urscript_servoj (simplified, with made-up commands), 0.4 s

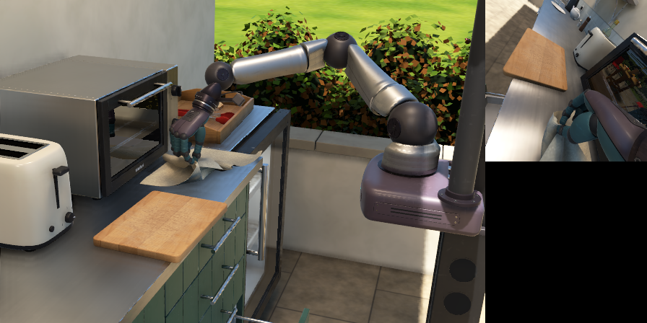R joints 47 70 79 88 -48 48 -36, 599 74 971, 1 0 -100, 45 89 0, 0, tips 16 33 126, 20 44 117, 6 43 74, -10 40 66, -21 39 60. Torso joints 700. Camera 30 1467 1535, 27 -90 -35, -95 -30 3
servoj([0.8256, 1.2167, 1.3826, 1.5337, -0.8443, 0.8441, -0.6281])
rq_move(255)
set_thumb([0.016, 0.033, 0.126])
set_index([0.020, 0.044, 0.117])
set_middle([0.006, 0.043, 0.074])
set_ring([-0.010, 0.040, 0.066])
set_little([-0.021, 0.039, 0.060])
set_torso([0.700])

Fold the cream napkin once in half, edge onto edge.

servoj([0.8235, 1.2814, 1.4635, 1.6036, -0.8107, 0.9801, -0.8501])
set_thumb([0.018, 0.042, 0.124])
set_index([0.020, 0.042, 0.116])
set_middle([0.006, 0.044, 0.074])
set_ring([-0.010, 0.040, 0.067])
